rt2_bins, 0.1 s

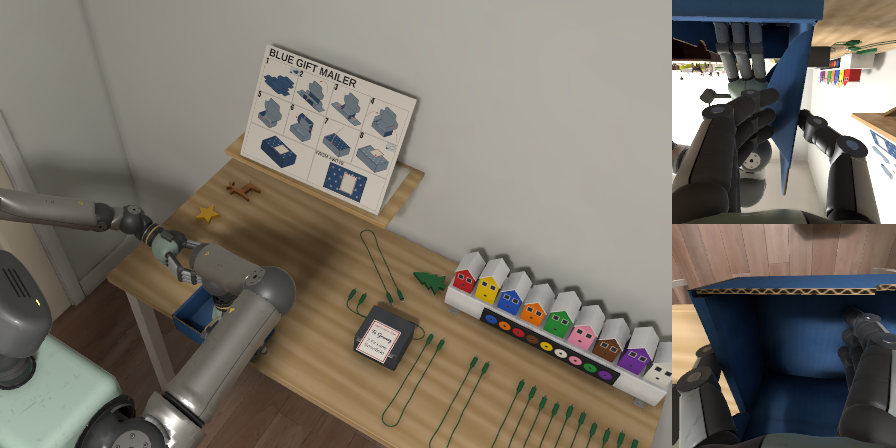R 506 -67 811, 1 -17 -99, -1 99 -17, 122, tips 0 -70 145, 23 67 147, 0 70 147, -23 69 147. L 565 82 929, 2 -97 -25, 100 1 8, 20, tips 0 21 146, 23 -14 147, 0 -17 147, -23 -18 146. Base. Camera -122 -682 2243, 57 32 -75, 52 -85 3

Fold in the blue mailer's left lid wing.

0 128 128 128 128 128 128 10 128 128 128 128 128 128 128 128 128 128 128 128 128 128 128 128 128 128 224 128 128 128 128 130 128 128 129 128 128 128 128 128 128 128
